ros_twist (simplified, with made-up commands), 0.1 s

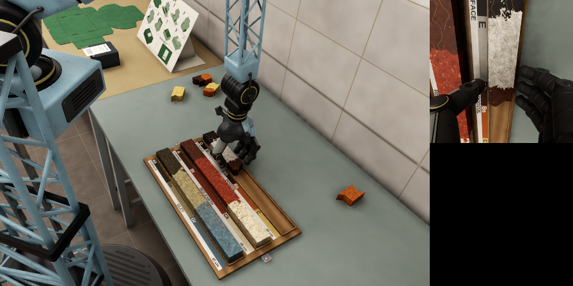R 387 -396 49, 0 0 -100, 77 -64 0, 54, tips 0 -40 176, 30 37 178, 0 38 178, -30 38 178. Base. Camera -418 -575 889, 70 21 -69, 33 -94 4

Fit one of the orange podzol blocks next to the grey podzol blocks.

twist: {linear: {x: 0.027, y: 0.018, z: 0.116}, angular: {x: 0.00, y: 0.00, z: 0.09}}
gripper: {position: 0.063}
thumb: {thumb_x: 0.000, thumb_y: 0.000, thumb_z: 0.000}
index: {index_x: 0.000, index_y: 0.000, index_z: 0.000}
middle: {middle_x: 0.000, middle_y: 0.000, middle_z: 0.000}
ring: {ring_x: 0.000, ring_y: 0.000, ring_z: 0.000}
cmd_vel: {linear: {x: 0.000, y: 0.000}, angular: {z: 0.00}}
